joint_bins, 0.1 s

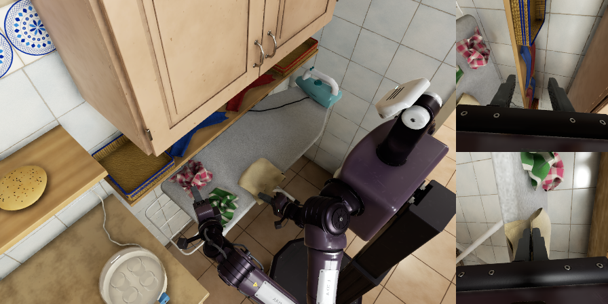R joints -3 -2 -81 77 70 -8 -79, 371 123 903, 96 15 -25, 25 4 97, 3. L joints -47 36 75 132 -54 17 -22, 399 420 1243, 91 -33 -26, 24 -9 97, 51. Torso joints 845. Base. Camera -28 653 2140, 44 -38 -81, -67 -74 -2

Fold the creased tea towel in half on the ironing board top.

127 128 128 127 129 129 128 0 128 128 128 128 128 128 128 117 128 128 128 128
